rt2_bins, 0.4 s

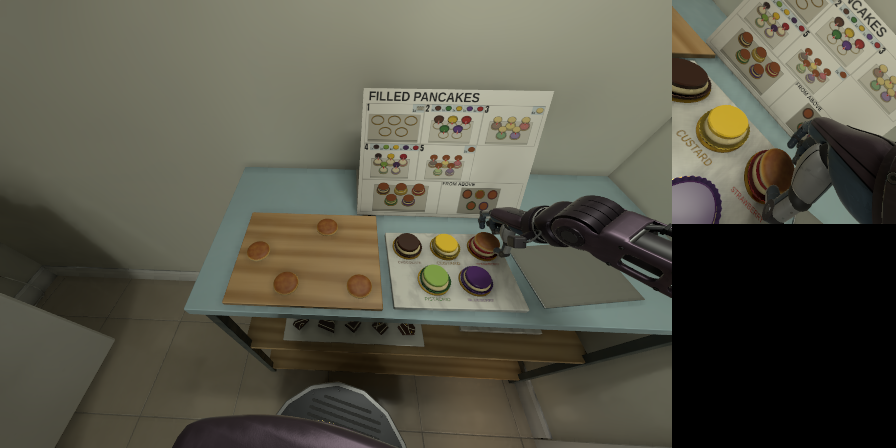R 532 -217 52, 1 1 -100, 92 39 1, 35, tips 12 7 94, 12 72 94, 5 37 62, -8 33 55, -18 34 49. Base. Camera 124 18 507, 61 18 -77, 28 -96 0

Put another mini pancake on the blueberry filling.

0 97 174 134 126 127 173 145 128 128 128 128 128 128 128 128 128 128 128 128 128 128 129 128 128 128
